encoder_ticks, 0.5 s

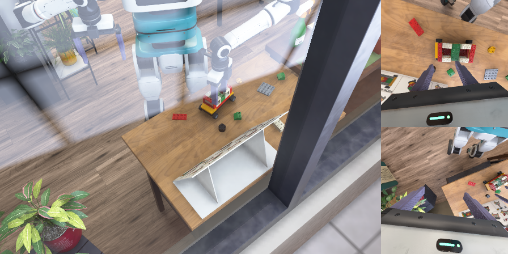R joints 98 51 -66 113 -72 115 -112, 376 -227 372, 0 0 -100, 0 100 0, 128. L joints 94 47 -109 116 -95 74 -56, 399 195 126, 0 0 -100, -82 57 0, 70. Torso joints 396. Base. Camera 1349 43 1215, -59 1 -81, 9 99 -5
3163,2624,1296,3338,1229,3356,773,128,3114,2586,807,3364,964,2892,1409,70,396,0,0,2048

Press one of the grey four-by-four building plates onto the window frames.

3159,2623,1300,3340,1227,3358,774,128,3124,2743,811,3224,1010,2906,1474,78,397,0,0,2048
